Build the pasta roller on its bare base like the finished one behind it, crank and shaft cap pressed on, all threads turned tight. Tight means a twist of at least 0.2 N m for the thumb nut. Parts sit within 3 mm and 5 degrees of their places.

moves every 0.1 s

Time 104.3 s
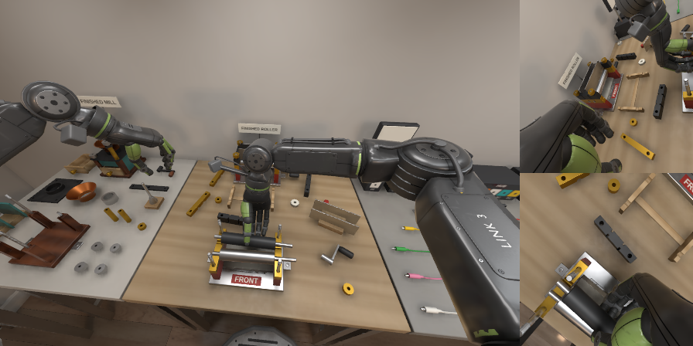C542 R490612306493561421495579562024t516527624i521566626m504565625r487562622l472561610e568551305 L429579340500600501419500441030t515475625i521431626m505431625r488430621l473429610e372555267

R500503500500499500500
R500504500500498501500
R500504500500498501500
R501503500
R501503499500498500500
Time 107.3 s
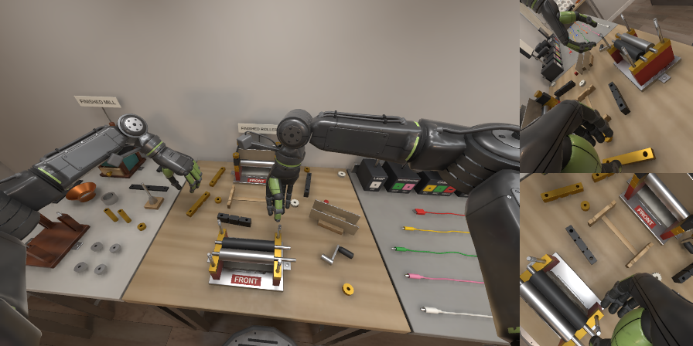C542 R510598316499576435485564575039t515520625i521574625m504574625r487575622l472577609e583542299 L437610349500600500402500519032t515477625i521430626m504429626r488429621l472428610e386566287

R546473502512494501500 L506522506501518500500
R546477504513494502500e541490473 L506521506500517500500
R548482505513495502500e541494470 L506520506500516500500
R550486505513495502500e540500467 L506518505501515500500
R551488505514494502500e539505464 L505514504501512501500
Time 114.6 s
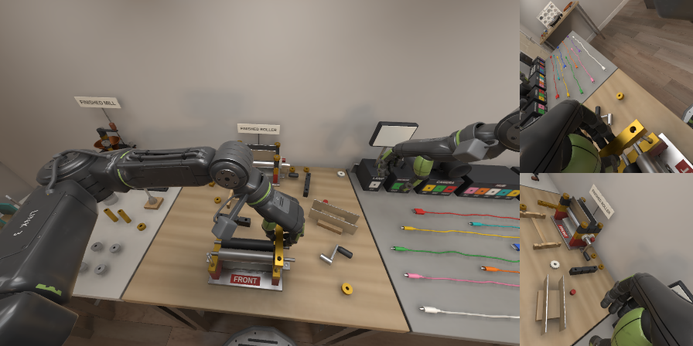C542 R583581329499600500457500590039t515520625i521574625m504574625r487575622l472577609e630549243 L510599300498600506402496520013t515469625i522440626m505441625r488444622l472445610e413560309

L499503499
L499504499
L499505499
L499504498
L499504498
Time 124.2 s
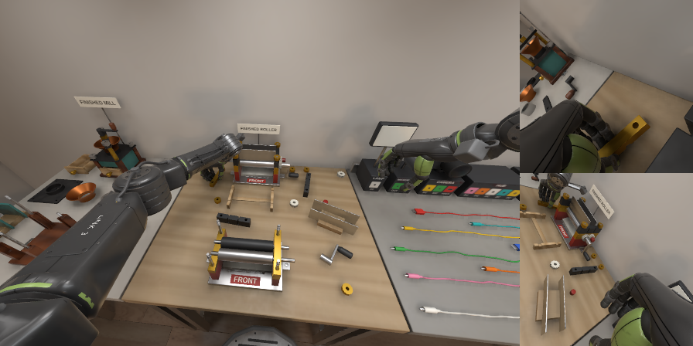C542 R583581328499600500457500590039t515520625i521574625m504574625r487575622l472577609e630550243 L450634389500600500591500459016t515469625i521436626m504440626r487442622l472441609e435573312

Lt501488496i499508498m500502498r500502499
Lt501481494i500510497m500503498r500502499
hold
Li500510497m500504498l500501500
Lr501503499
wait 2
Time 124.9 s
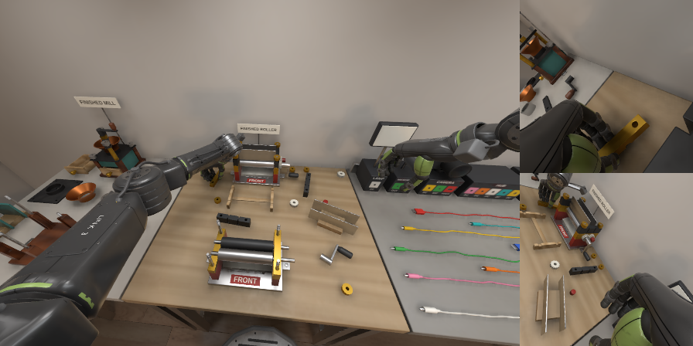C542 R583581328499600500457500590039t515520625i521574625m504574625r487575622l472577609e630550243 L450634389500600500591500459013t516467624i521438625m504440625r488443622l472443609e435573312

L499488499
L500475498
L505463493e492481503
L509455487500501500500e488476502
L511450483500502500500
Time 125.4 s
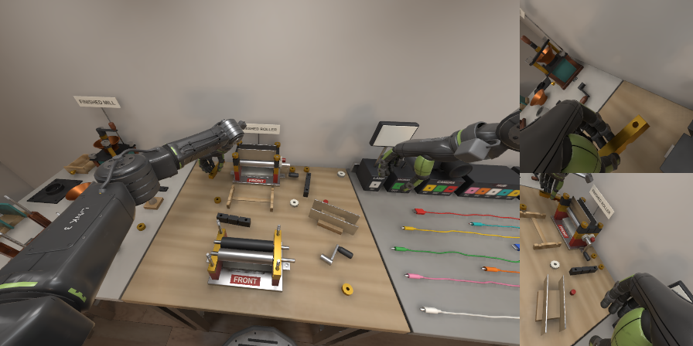C542 R583581328500600499457500590039t515520625i521574625m504574625r487575622l472577609e630549243 L453617386500600500591500458013t516467624i521438625m504440625r488443622l472443609e431566312

L513448480500503500500
L515449479500503499500
Re500500501 L516451477500502499500e496477500
L521461472500503499500e497473499
L526476466500504499500e497473498
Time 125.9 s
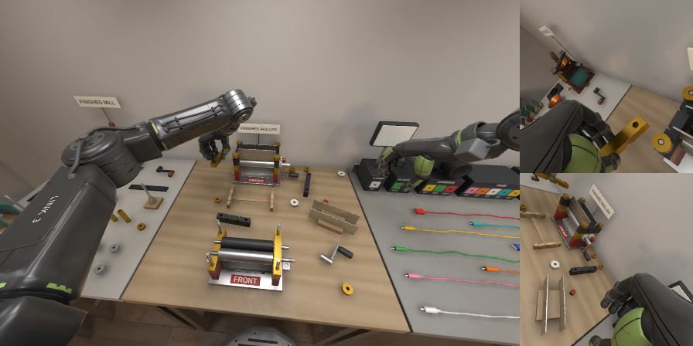C542 R583581328499600500457500590039t515520625i521574625m504574625r487575622l472577609e630550243 L462594375501600501588500453013t516467624i521438625m504440625r488443622l472443609e426553312

L525503464500504499500e499482499
L523526466499504499500e503488500
L520538471499503499500e507494501
L517539476500502499500e507507502
L513530482500502499500e505513502
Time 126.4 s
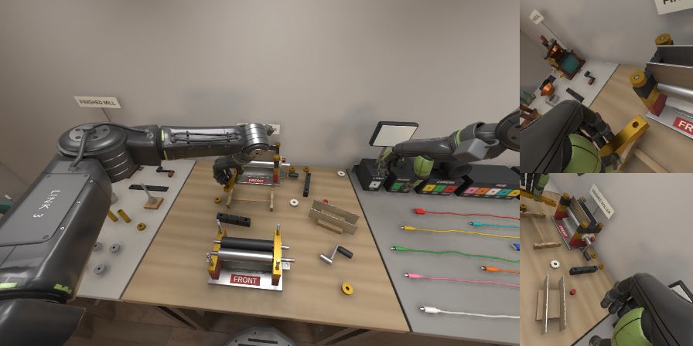C542 R582581328499600499457500590039t515520625i521574625m504574625r487575622l472577609e630550243 L475609357502600502585499447013t516468624i521438625m504440625r488443622l472443609e427549312

L509520487e506510502
L504509493
L500502497
Lt499483494m500503499r500502499
hold
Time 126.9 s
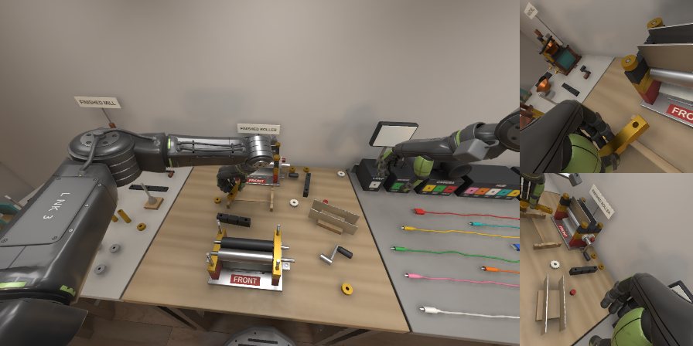C542 R582581328499600500457500590039t515520625i521574625m504574625r487575622l472577609e630550243 L477613355502600501585499447013t516467624i521438625m504440625r488443622l472443609e428552313

hold
hold
B499499503
B498498514
B495495529
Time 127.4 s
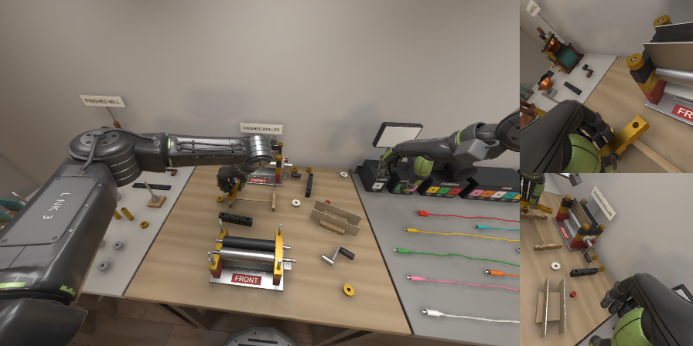C542 R583581328499600500457500590039t515520625i521574625m504574625r487575622l472577609e630550241 L477613355502600501585499447013t515467624i521438625m504440625r487443622l472443609e429552314

B493493543
B491491554
B489489562
B488488568
B488488571
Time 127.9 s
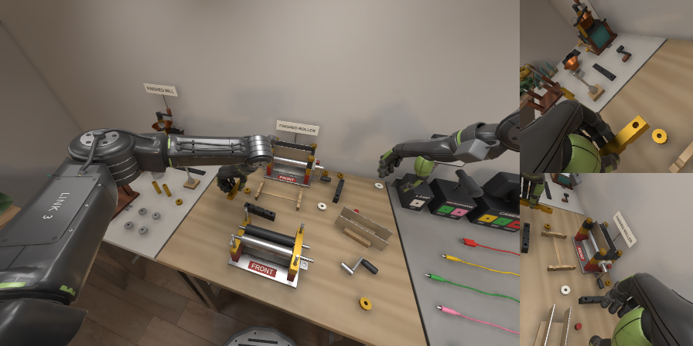C542 R583581328499600500457500590039t515520625i521574625m504574625r487575622l472577609e630550240 L477613355502600501585499447013t515467624i521438625m504440625r487443622l472443609e430552316

B489488571
B489488566
B490489559
B492492549
B494494537
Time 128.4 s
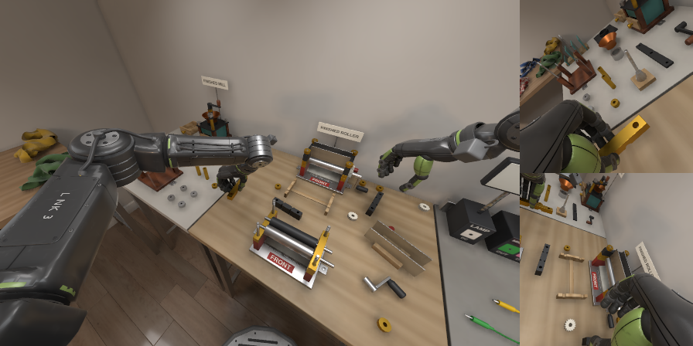C542 R582581329499600500457500590039t515520625i521574625m504574625r487575622l472577609e630550242 L477613355502600501585499447013t515467624i521438625m504440625r487443622l472443609e429552315

B496496523
hold
hold
L500497498 B500500500
L504493492500501500500e503492500
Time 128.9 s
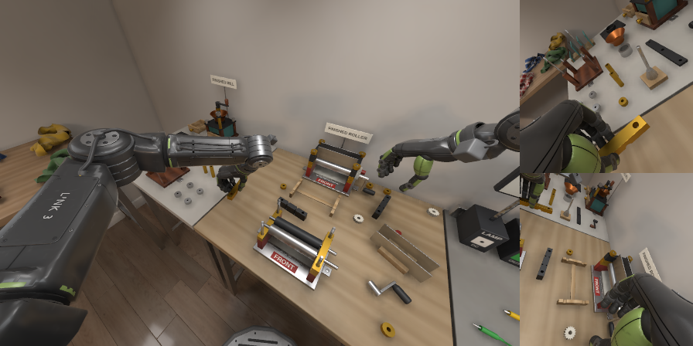C542 R582581328500600499457500590039t515520625i521574625m504574625r487575622l472577609e630550243 L478613355502600501585499447013t515467624i521438625m504440625r487443622l472443609e428552313

L510487484501502499500e507482500
L517481475501503499500e512472499
L522477469500504499500e517468498
L524475467500504499500e517468496
L524475467500504499500e518478497
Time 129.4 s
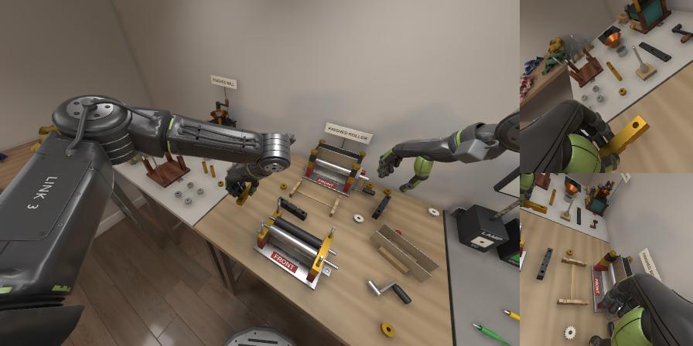C542 R582581328499600500457500590039t515520625i521574625m504574625r487575622l472577609e630550243 L489602340504600502581498441013t515467624i521438625m504440625r487443622l472443609e434537312

L525476466500504499500e519483497
L525478465500504499500e522476494
L524483465500504499500e525477493
L523488468500504499500e525480492
L516498478500503499500e521485493
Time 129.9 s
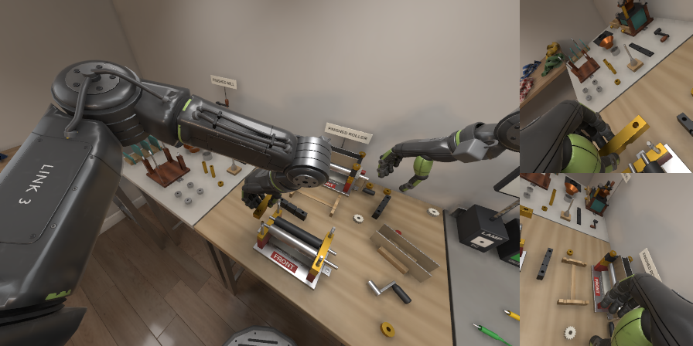C542 R582581329499600500457500590039t515520625i521574625m504574625r487575622l472577609e630550243 L503594323505600503576498435013t515467624i521438625m504440625r487443622l472443609e446526309

L507506488e513495497
L501505495e506501500
L499501499
hold
hold
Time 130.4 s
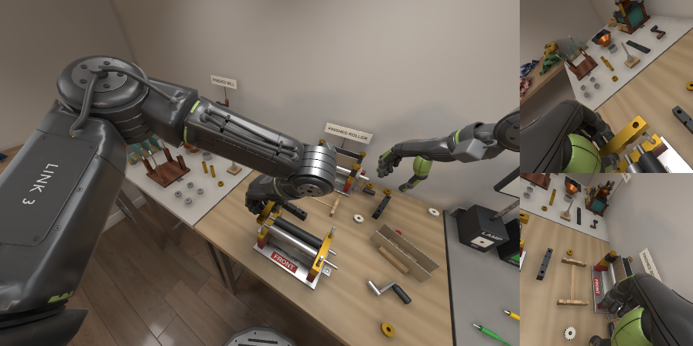C542 R582581329500600500457500590039t515520625i521574625m504574625r487575622l472577609e630550243 L504596321506600502576497435013t515467624i521438625m504440625r487443622l472443609e449524308

hold
L499500498501502499500
L499502499502503498500
L499503499502502499500
L499503499502502499500
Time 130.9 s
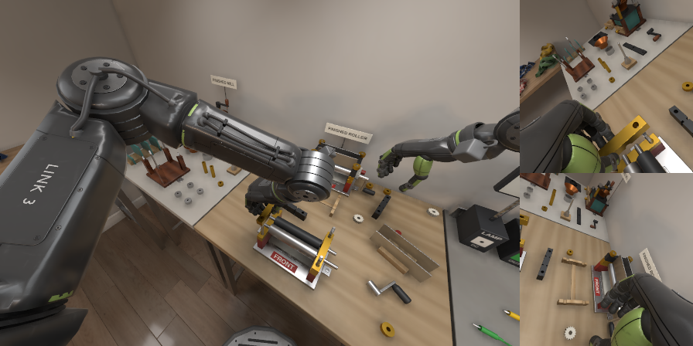C542 R582581329500600500457500590039t515520625i521574625m504574625r487575622l472577609e630550243 L505598321507600504573498432013t515467624i521438625m504440625r487443622l472443609e449525308

L499503498
L499503499
L499503499
L499503499i499511496m501503499
L498503499
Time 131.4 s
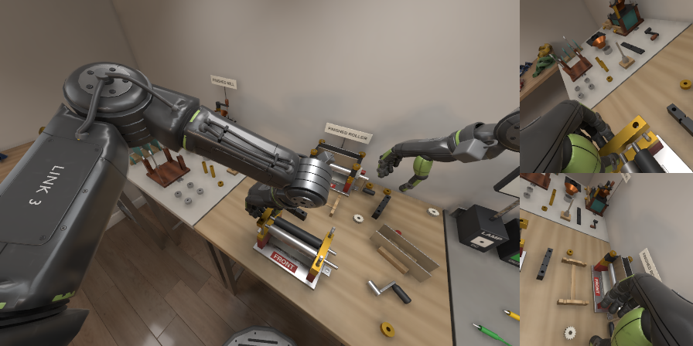C542 R582581329499600500457500590039t515520625i521574625m504574625r487575622l472577609e630550243 L505601321508600505573498432013t515467624i521438625m504440625r487443622l472443609e449526309

L498503499
L498504499
L498504499
L498504499
L498504499
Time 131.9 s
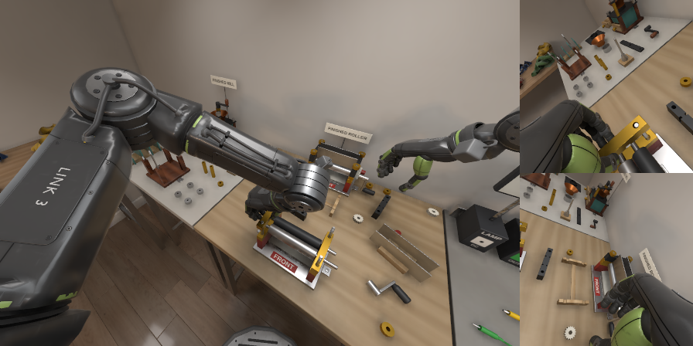C542 R582581329499600500457500590039t515520625i521574625m504574625r487575622l472577609e630550243 L504603321508600505573498432013t515468624i521439625m505440625r487443622l472443609e449528309

L499504499500500501500
L499503499499500502500
L499501499
hold
L499498499
hold
L499499499
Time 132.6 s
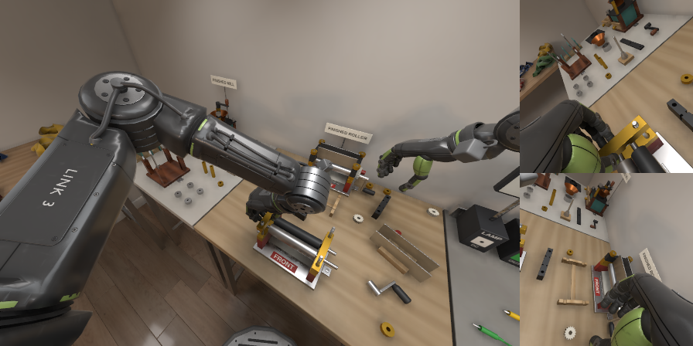C542 R582581329500600500457500590039t515520625i521574625m504574625r487575622l472577609e630550243 L505605321506600504573498432013t515468624i521439625m505440625r487443622l472443609e451529310

L500505500500500502500
L500511500500500503500
L500511499500500502500
L499509499
L499507499500500500500
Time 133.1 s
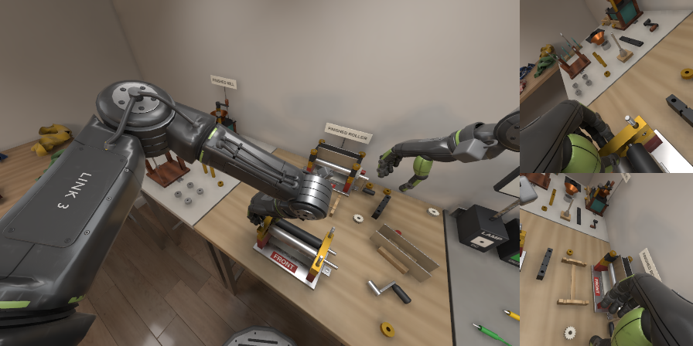C542 R582581329499600500457500590039t515520625i521574625m504574625r487575622l472577609e630550243 L505610321503600504573500432013t515468624i521439625m505440625r487443622l472443609e453532310

L499505499t500487496i500508498m500502500r500502499
L499502499t500496499i500503499m500501500r500501500
Lt500501500i500499500m500499500r500499500l500499500
Lt500504500i500497500m500497500r500497500l500496500
Lt500505500i500495500m500495500r500495500l500494500
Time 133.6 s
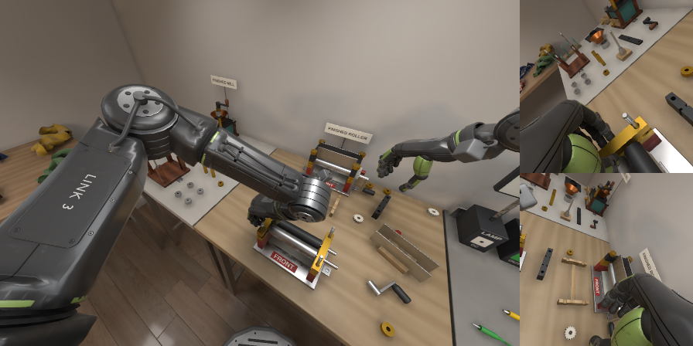C542 R582581329499600500457500590039t515520625i521574625m504574625r487575622l472577609e630550243 L505612321503600504573500432016t515469624i521436626m505439626r487441622l472442609e454533311

Lt500508500i500493500m500492500r500489500l499488500
Lt500508501i500496500l500490500
Lt500508501l500492500
Ll501497500
Lt500505500
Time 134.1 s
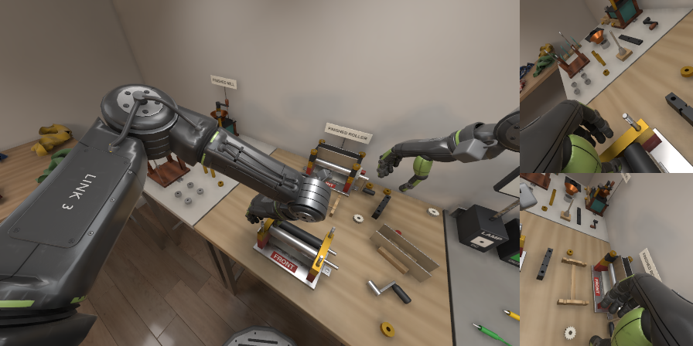C542 R582581329499600500457500590039t515520625i521574625m504574625r487575622l472577609e630550243 L505612321503600504573500432030t515475624i521431626m505431626r487431622l472429609e454533311

hold
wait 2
Lt499502501
hold
R499500500t500506500i500495500m500495500r500494500l500494500 L499498499t499501501
R504507503500497500500 L499488499
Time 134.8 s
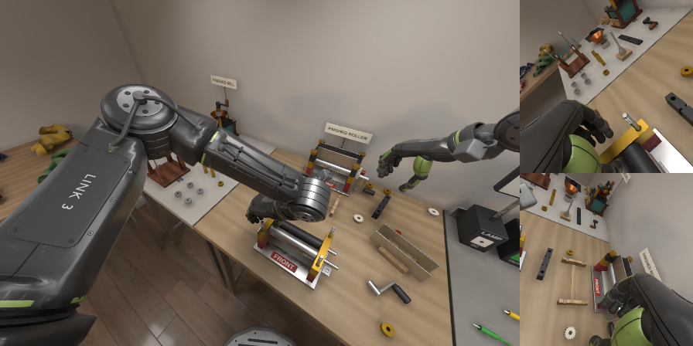C542 R582581329499600500457500590037t515521625i521573625m504573625r487573622l472576609e630550244 L505611321503600503573500432032t515478625i521431626m505431626r487431622l473429609e454533311

R510517507500494500500i500495500m500495500 L497476500500501500500t500499500e495484495
R516527511500492500500t500506499i500497500m500499500 L487466502500504500500t501498500e481475493
R520534514500489499500t500501500i500499500 L475460505500508500500t501497500
R522537516500488499500i500499500m500499500 L464463507500511500500
R523538517500488500500 L457469509500513501500
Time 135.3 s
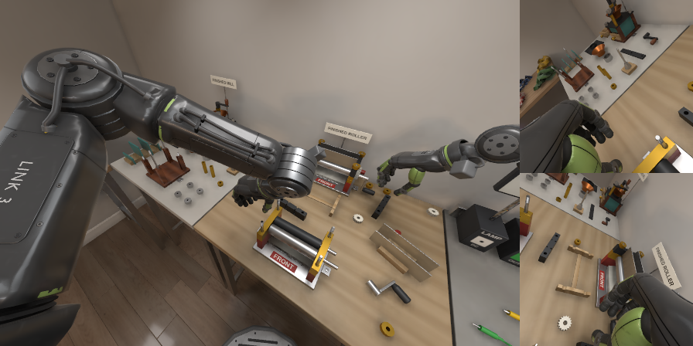C542 R592597336500600499442501581026t515527624i521568625m504569625r487569622l472571609e629553246 L495594324503600503565500424030t515476625i521431626m505431626r487431622l473429609e438522307

R523539517501488500500 L453478511499515501500
R523538517501488499500t500499500 L450486511499517501500
R523537516501488499500 L448491511500518501500e433504475
R520533514501489500500 L448492511500517501500e433508469
R516525510501492500500 L449491511500517500500e437516464
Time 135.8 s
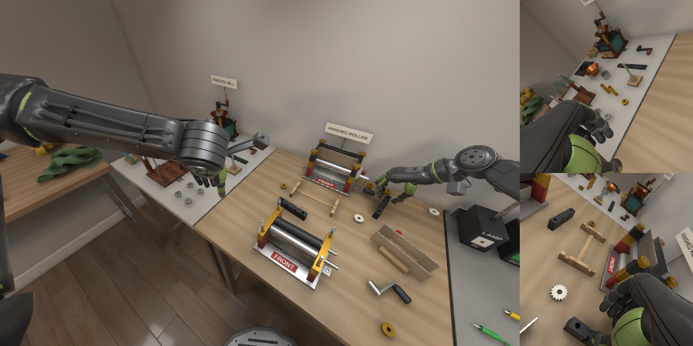C542 R605619345499600499425500567027t515526625i521568625m504568625r487569622l472571609e626560257 L468586330502600502538501408029t515475625i521431626m505431626r487430622l473429609e403522294

R511516507500494499500 L448491511500517500500e442522460
R505507503 L447492511500518501500e447525456
L448492511500518501500
L450492511500517501500
L454492510500515501500
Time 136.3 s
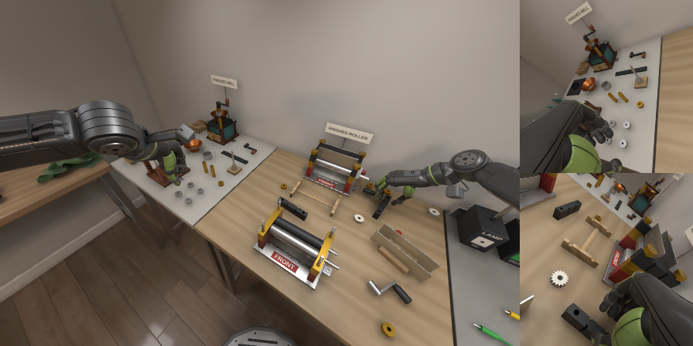C542 R608623347500600499422501562027t515526624i521568625m504568625r487569622l472571609e624562261 L441582337502600501506501400029t515475625i521431625m505431626r487430622l473429609e376536271

L464494508500512501500
L476495506500508501500
L488497503500504501500
hold
hold
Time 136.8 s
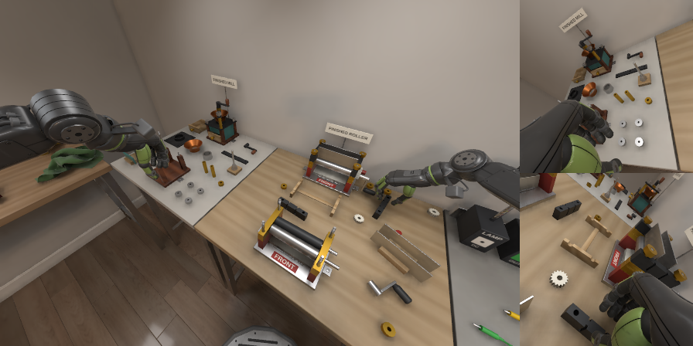C542 R608623347500600499422501563027t515526624i521568625m504568625r487569622l472571609e624562261 L429580340501600501493501400029t515475625i521431625m505431626r487430622l473429609e371541263

hold
hold
hold
R500507499
R500514499
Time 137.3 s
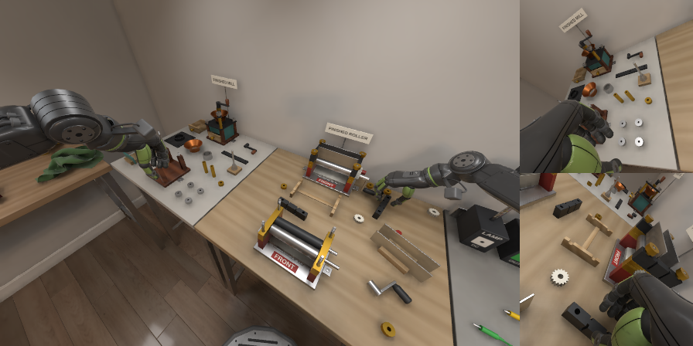C542 R609626347500600499422501563027t515526624i521568625m504568625r487569622l472571609e624563262 L429580340500600501493501400029t515475625i521431626m505431626r487430622l473429609e371541263

R500516499
R500515499501500500500
R500513499e498504503
R500509499e498501504
R500505499
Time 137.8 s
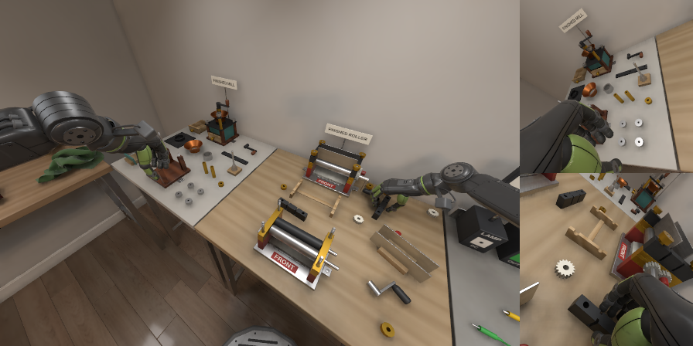C542 R609634347500600500422500563027t515526624i521568625m504568625r487569622l472571609e623566263 L429581340500600501493501400029t515475625i521431626m505431626r487430622l473429609e371542263

hold
hold
R499498499t500505500i500495500m500495500r500494500l500495500
hold
Rt500505500i500494500m500495500r500494500l500495500
Rt500505500i500494500m500495500r500494500l500495500
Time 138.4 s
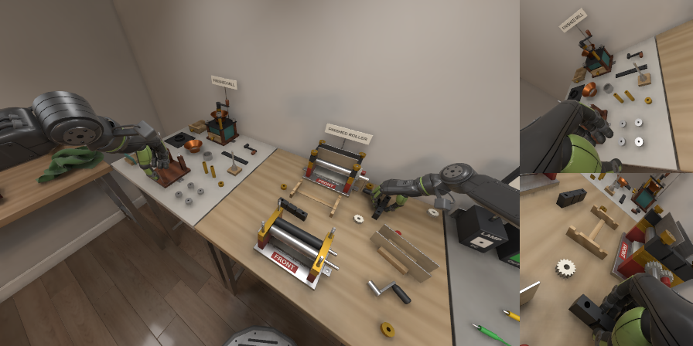C542 R609634347500600500422500563018t515530625i521563626m504563625r487563622l472566609e623566263 L429581340500600501493501400029t515475625i521431625m505431626r487430622l473429609e371542263

Rt500505500i500496500m500495500r500494500l500495500
Rt500500499i500500499m500495500r500494499l500495500
Rt500503499i500497499m500499500r500495499l500493500
Rt501510497i500493498m500499499r500497500
Rt501518495i500490498m500498498r500499500
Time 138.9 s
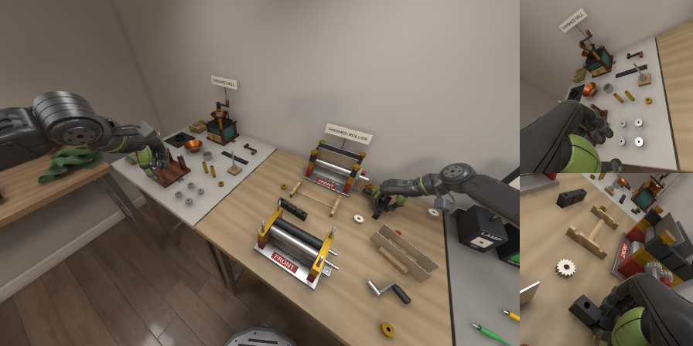C542 R609634347500600500422500563015t515530625i521561626m504559626r487556622l472557609e623566263 L429581340500600501493501400029t515475625i521431625m505431626r487430622l473429609e371542263

Rt501521494i499489497m500496498r501498499
Rr501497499
Rt501519494
Rt501518494i500488496r500497499
hold
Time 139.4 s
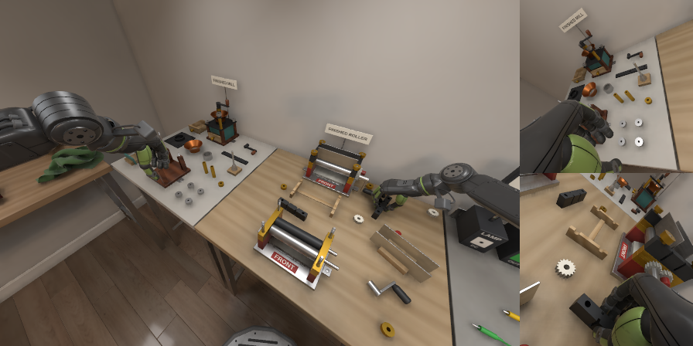C542 R609634347500600500422500563013t516532625i521561626m504559625r488556622l472556609e623566263 L429581340500600501493501400029t515475625i521431626m505431626r487430622l473429609e371542263

hold
R499489499
R497479499
R487474496
R474473492501499499500
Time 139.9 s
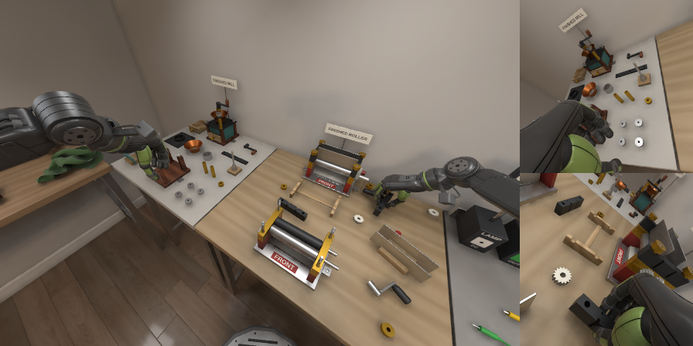C542 R606627346500600500422500563013t516532625i522561626m504559625r487556622l472556609e624563261 L429581340500600501493501400029t515475625i521431625m505431626r487430622l473429609e371542263

R462474489500497499500
R455476488500497500500
R453478487500498500500e502490498
R453478487500498499500e501489499
R453478487500497499500e499491504
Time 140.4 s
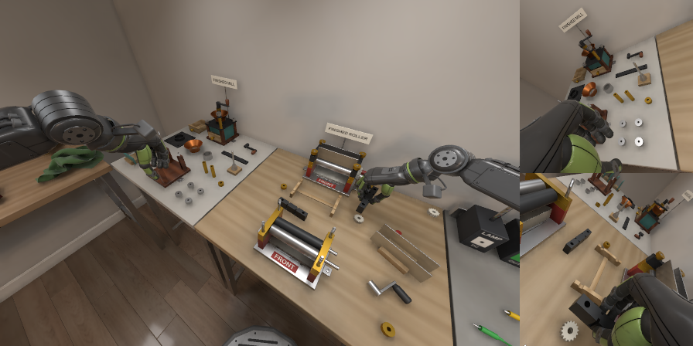C542 R585615341502600500420501559013t516532625i522561626m504559625r487556622l472556609e626557258 L429581340500600501493501400029t515475625i521431626m505431626r487430622l473429609e371541263

R453478487500497500500e497492506
R453478487500497500500e496492509
R453478487500497500500t499518494e493490514
R453478487500497500500
R453478486500498500500
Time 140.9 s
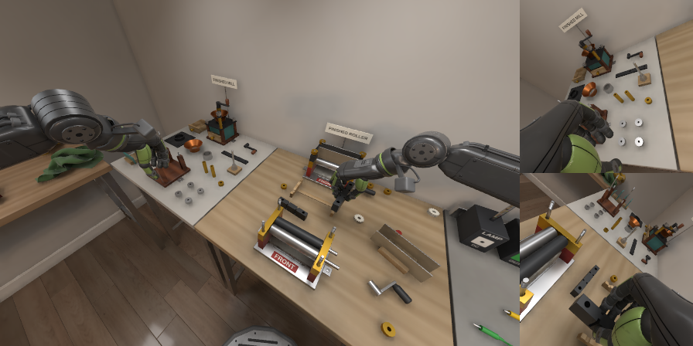C542 R557602334503600501416502554013t515532625i522561626m504559625r487556622l472556609e624552263 L429580340500600501493501400029t515475625i521431625m505431626r487430622l473429609e371541263

R453479486500498500500
R453481487500497500500
R452485487500497500500e481487526
R451489486500497499500e477485528
R450492485500497499500e474487529
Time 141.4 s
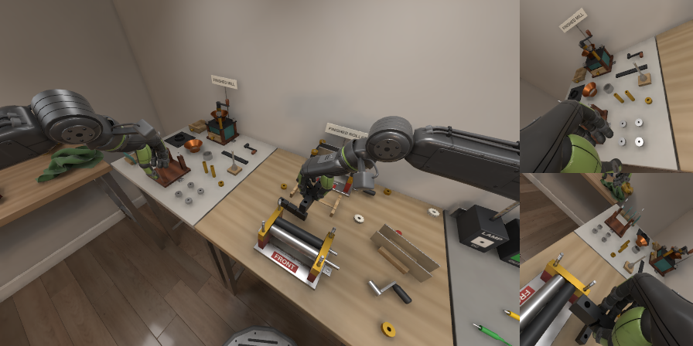C542 R530594327504600501413503550013t515532625i522561626m504559625r487556622l472556609e615546277 L429580340500600501493501400029t515475625i521431626m505431626r487430622l473429609e371541263

R450495485500497500500e471490529
R452498486e470491527
R457500488501498500500
R471504491
R485509494500499500500
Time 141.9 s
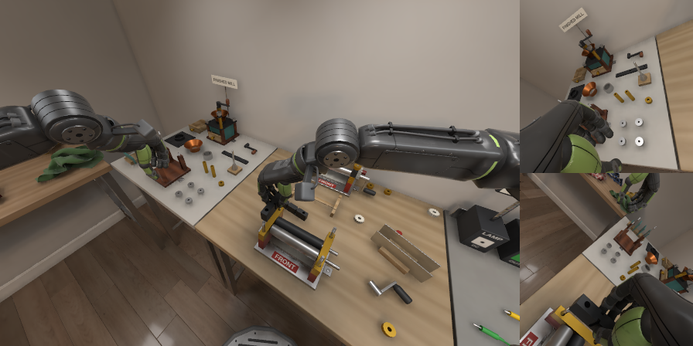C542 R507593321505600502411504546013t515532625i522561626m504559625r487556622l472556609e600541290 L429581340501600501493501400029t515475625i521431625m505431626r487430622l473429609e372541263

R496507497
hold
R501499499
hold
hold
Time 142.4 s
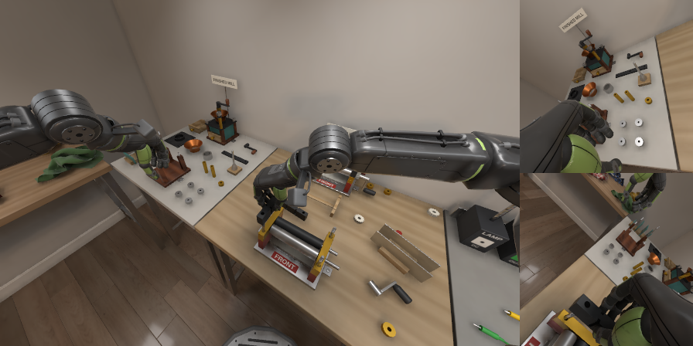C542 R505596320505600501411504546013t515532625i522561626m504559625r487556622l472556609e598542291 L429580340500600501493501400029t515475625i521431626m505431626r487430622l473429609e371541263

R501500499500498501500
R501502499
R501504499500499501500
R501505499
R501504499
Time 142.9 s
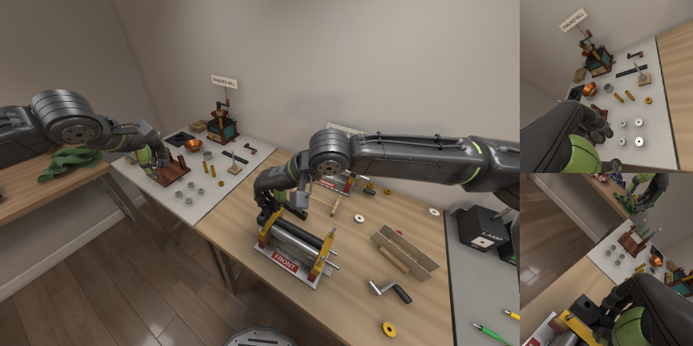C542 R505598320504600501410503544013t515532625i522561626m504559625r487556622l472556609e599544291 L429580340501600501493501400029t515475625i521431625m505431626r487430622l473429609e371541263

R501504499
R501505498
R501499499
hold
R500496499
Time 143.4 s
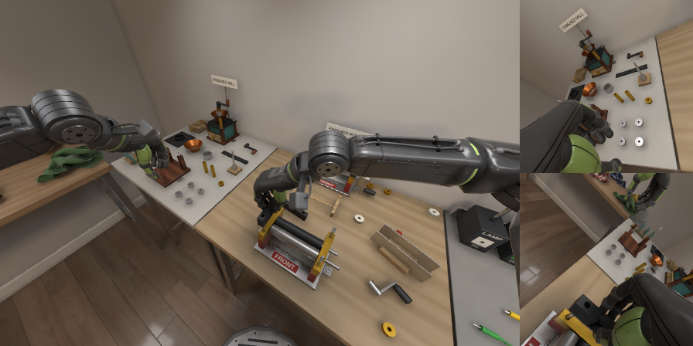C542 R505598320504600501410503544013t515532625i522561626m504559625r487557622l472556609e599545291 L429580340501600501493501400029t515475625i521431626m505431626r487430622l473429609e371541263

hold
hold
hold
R500496499
R500493499
R500494500m501496498r501496498
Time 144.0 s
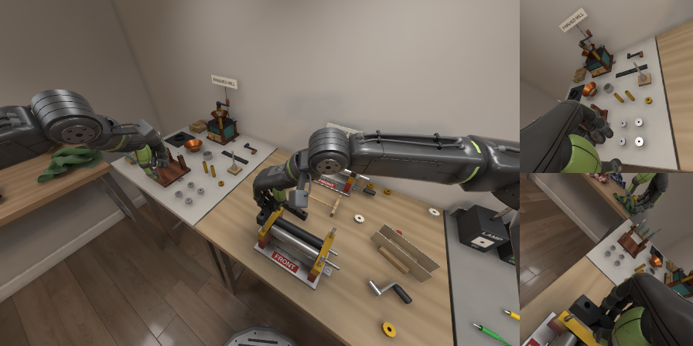C542 R504597320504600501410503544013t515532625i522561626m504559625r487557622l472556609e598544291 L429580340501600501493501400029t515475625i521431625m505431626r487430622l473429609e371541263

hold
hold
hold
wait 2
R503499498
hold
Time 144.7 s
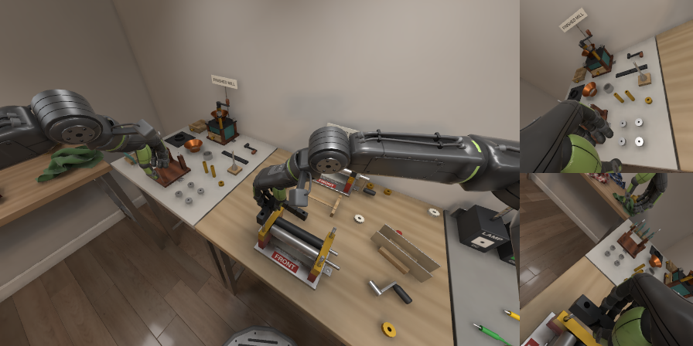C542 R505597320504600501410503544013t515532625i522561626m504559625r488557622l472556609e599544291 L429580340501600501493501400029t515475625i521431625m505431626r487430622l473429609e371541263

hold
hold
R501500499
R503501498
R503502498499501500500
R502503498
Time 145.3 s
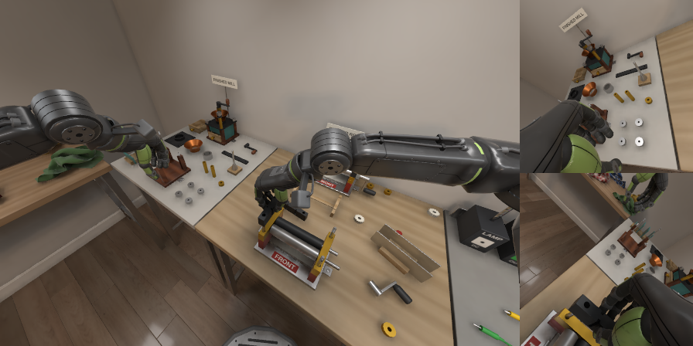C542 R505597320504600500411503545013t515532625i522561626m504559625r488557622l472556609e599544291 L429580340501600501493501400029t515475625i521431625m505431626r487430622l473429609e371541263

R501504498
R501504498
R501504499
R501505499t501518494i499488496m500497499r500498499
R501505499
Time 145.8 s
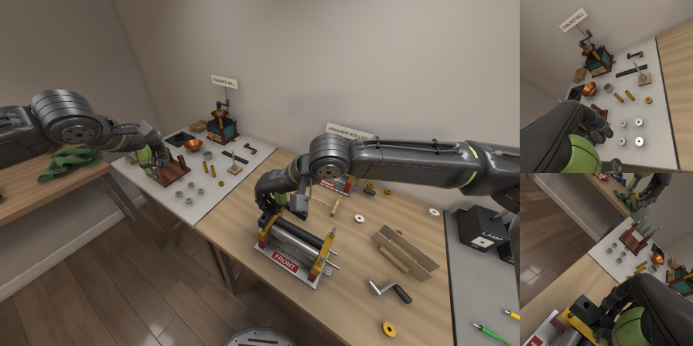C542 R505600320504600500411504545013t515532625i522561626m504559625r487556622l472556609e599546291 L429580340501600501493501400029t515475625i521431625m505431626r487430622l473429609e371541263

R501504499
R501504499
R501504498
R501504498
R501504499500500501500
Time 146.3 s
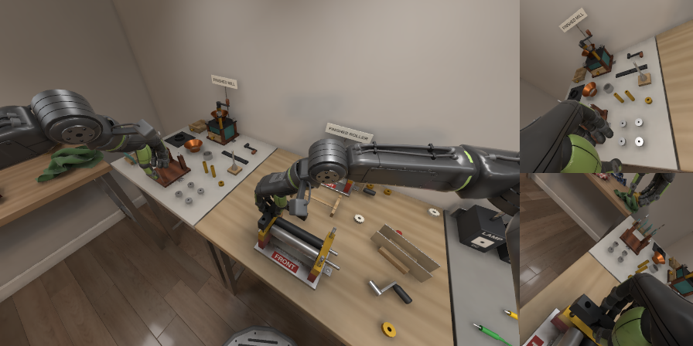C542 R505603320504600500411503545013t515532625i521560626m504559625r487557622l472556609e599547291 L429580340501600501493501400029t515475625i521431625m505431626r487430622l473429609e371541263

R501499499
hold
hold
hold
R501499498
